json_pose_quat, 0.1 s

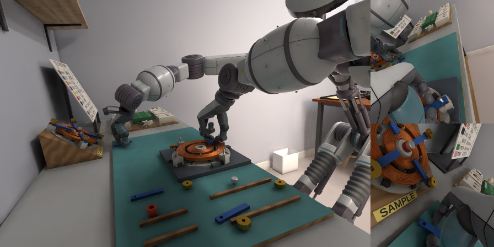R 927 -322 11, -1 0 -100, 33 -94 0, 11, tips 24 36 133, 26 80 135, 9 54 93. L 611 -25 53, -1 0 -100, -46 89 1, 1, tips 25 -42 133, 27 -71 135, 9 -56 78. Base. Camera 923 626 313, -30 -92 -25, -94 33 -9
{"right": {"position": [0.927, -0.322, 0.011], "rotation": [0.001, 0.986, 0.166, -0.006], "gripper": 0.011, "thumb": [0.024, 0.036, 0.133], "index": [0.026, 0.080, 0.135], "middle": [0.009, 0.054, 0.093]}, "left": {"position": [0.611, -0.025, 0.053], "rotation": [0.003, 0.239, -0.971, -0.003], "gripper": 0.001, "thumb": [0.025, -0.042, 0.133], "index": [0.027, -0.071, 0.135], "middle": [0.009, -0.056, 0.078]}, "base": [0.000, 0.000, 0.000]}

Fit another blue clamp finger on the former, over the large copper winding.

{"right": {"position": [0.927, -0.322, 0.008], "rotation": [0.001, 0.986, 0.166, -0.005], "thumb": [0.024, 0.035, 0.133], "middle": [0.009, 0.054, 0.092]}, "left": {"gripper": 0.000, "thumb": [0.026, -0.050, 0.131], "index": [0.029, -0.063, 0.131]}}
